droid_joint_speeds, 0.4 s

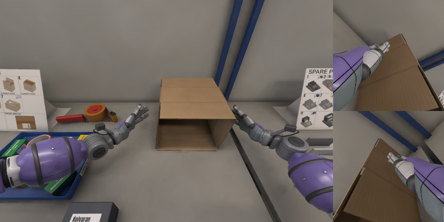R joints 41 42 -13 78 -52 45 -172, 569 -232 121, 12 99 -2, 98 -12 -14, 29, tips 55 104 74, 27 144 97, 4 153 102, -18 145 98. L joints 74 53 -80 95 64 16 94, 563 78 122, 15 -99 -1, -98 -15 14, 29, tips 56 -104 75, 27 -143 97, 4 -153 102, -17 -142 101. Torso joints 434. Base. Head 2 40. Camera 170 2 507, 77 2 -64, 3 -100 0

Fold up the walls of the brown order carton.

[-0.07, -0.08, 0.07, 0.19, -0.22, -0.08, 0.19, 0.70, 0.000, 0.000, 0.000, 0.000, 0.000, 0.000, 0.000, 0.000, 0.000, 0.000, 0.000, 0.000, -0.27, -0.19, 0.35, 0.04, 0.24, -0.22, -0.44, 0.69, 0.000, 0.000, 0.000, 0.000, 0.000, 0.000, 0.000, 0.000, 0.000, 0.000, 0.000, 0.000, -0.001, 0.000, 0.000, 0.000, 0.00, 0.00]
